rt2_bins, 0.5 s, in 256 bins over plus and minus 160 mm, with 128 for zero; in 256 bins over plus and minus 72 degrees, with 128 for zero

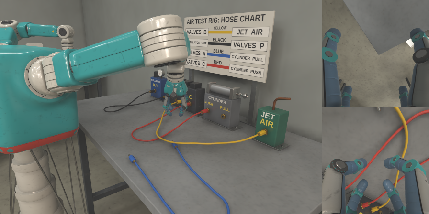R 409 -385 100, 17 11 -98, 16 98 14, 40, tips 0 -27 123, 27 0 123, 0 27 123, -27 0 123. L 370 326 171, 0 0 -100, 0 -100 0, 126, tips 0 73 123, 73 0 123, 0 -73 123, -73 0 123. Base. Camera -237 -903 385, 70 64 -31, 67 -74 -1

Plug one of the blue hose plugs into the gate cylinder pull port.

0 64 71 108 127 128 160 173 128 128 128 128 128 128 128 128 128 128 128 128 128 128 128 128 128 128 0 128 128 128 128 128 128 128 128 128 128 128 128 128 128 128
